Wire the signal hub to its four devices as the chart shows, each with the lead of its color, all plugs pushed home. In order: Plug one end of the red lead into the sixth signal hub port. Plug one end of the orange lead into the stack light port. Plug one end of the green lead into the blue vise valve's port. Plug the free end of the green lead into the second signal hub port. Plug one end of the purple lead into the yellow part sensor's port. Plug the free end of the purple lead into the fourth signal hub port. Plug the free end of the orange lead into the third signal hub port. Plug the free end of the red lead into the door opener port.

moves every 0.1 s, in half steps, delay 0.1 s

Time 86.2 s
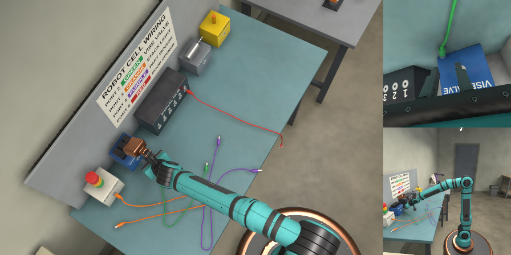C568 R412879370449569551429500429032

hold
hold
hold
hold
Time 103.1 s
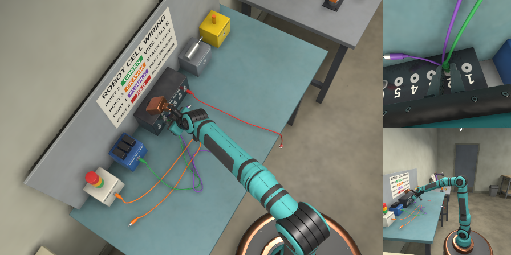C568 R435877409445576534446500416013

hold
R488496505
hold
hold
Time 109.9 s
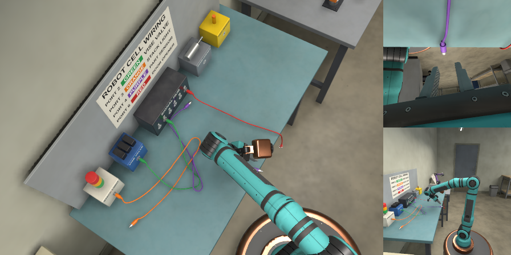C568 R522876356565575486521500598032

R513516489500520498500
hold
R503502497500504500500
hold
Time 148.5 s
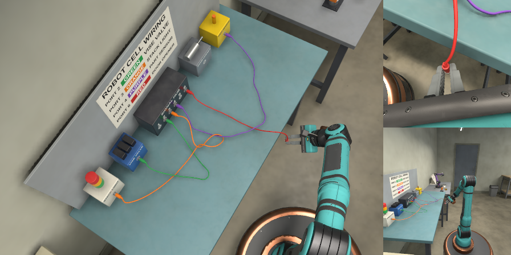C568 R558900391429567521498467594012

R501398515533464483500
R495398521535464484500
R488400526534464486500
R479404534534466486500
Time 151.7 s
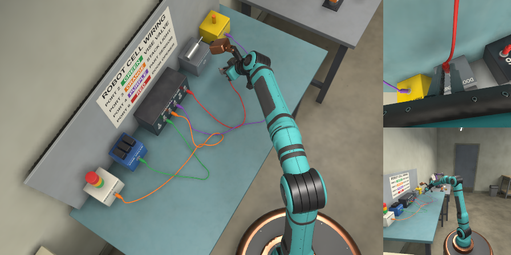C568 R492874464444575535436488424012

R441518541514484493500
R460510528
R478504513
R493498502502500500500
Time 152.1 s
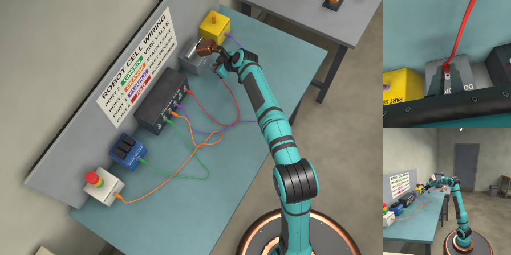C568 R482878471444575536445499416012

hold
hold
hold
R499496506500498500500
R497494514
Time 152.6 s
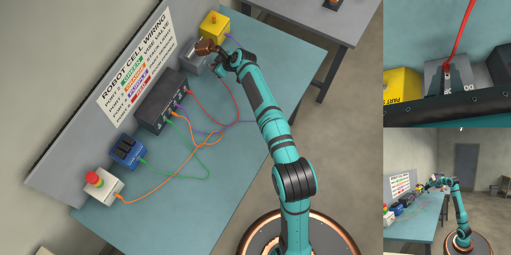C568 R481878472444574537445500416012

R494494517499498498500
R491494512
R487494509
R486494507
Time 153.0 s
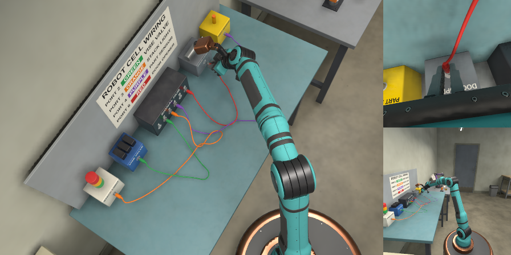C568 R480878474444575535446500416012

R483496510
R481496512
R481496510
R484498508
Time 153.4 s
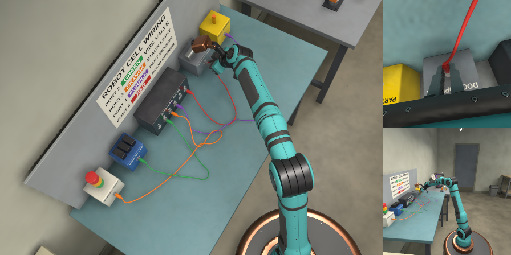C568 R478878476445576535446500416012

R488498507503500503500
hold
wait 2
R498496500
R503496497
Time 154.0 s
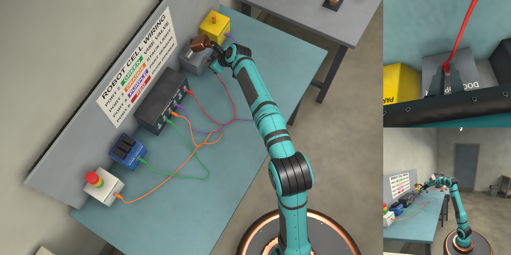C568 R477878476445576535447500416012

R503496495
hold
hold
hold
R501496496500498500520
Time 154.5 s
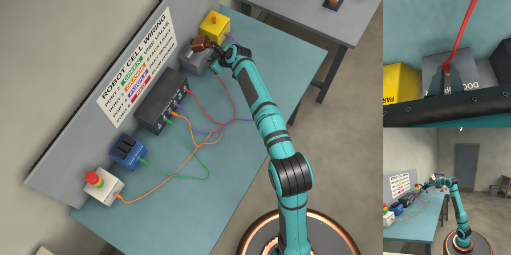C568 R477878476444575536446501416012

hold
hold
hold
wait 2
R508490494
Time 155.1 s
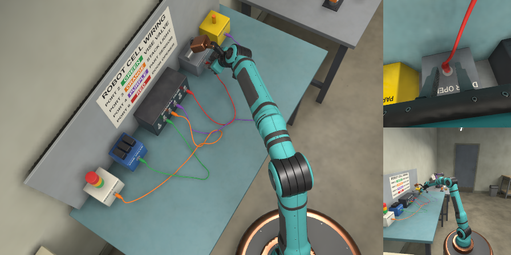C568 R477878476444575536447501415032

R515472487
R527444480
R540416472
R545392468500500500540
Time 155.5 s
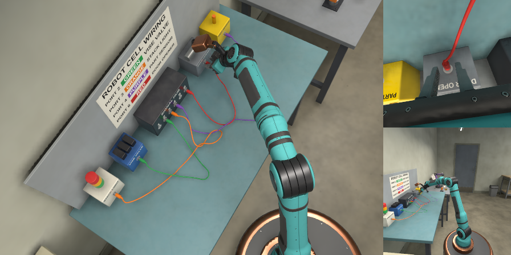C568 R479875475444575536447501415032

R547378466500500500540
R547370466500500500540
R547366468500500500540
R544366470500500500532
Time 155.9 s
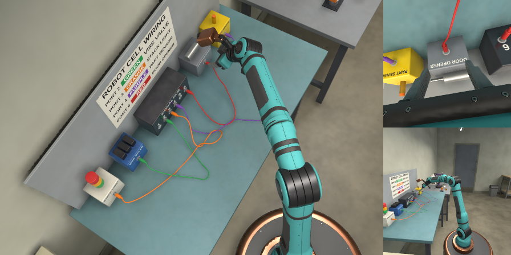C568 R485859471444575536447500415071

R542368469
R538382472
R533400475
R523430481
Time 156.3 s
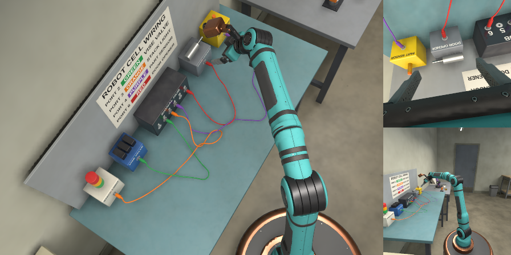C568 R493836466444575536447500415110

hold
hold
hold
R501494496
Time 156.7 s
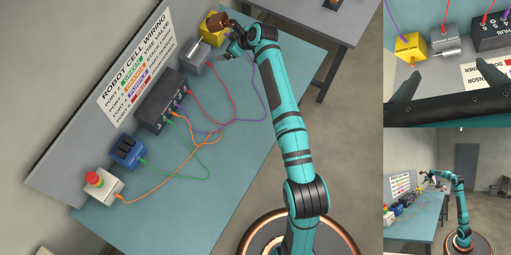C568 R496828464444575535447500415110

hold
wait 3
R501494496
hold
hold
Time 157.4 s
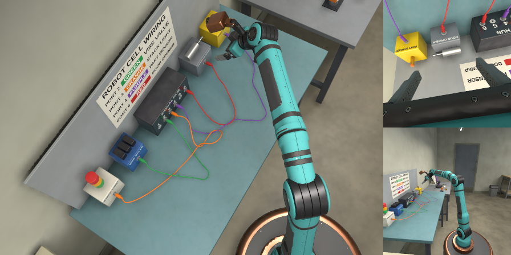C568 R496828464444575536447500415110

hold
hold
hold
hold
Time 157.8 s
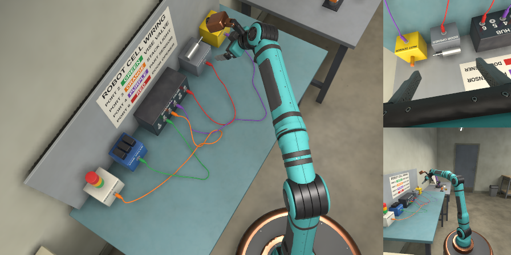C568 R496828464444575536447500415110

hold
hold
hold
hold
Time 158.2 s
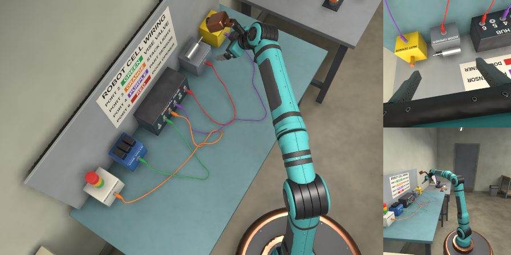C568 R496828464444575536447500415110

done
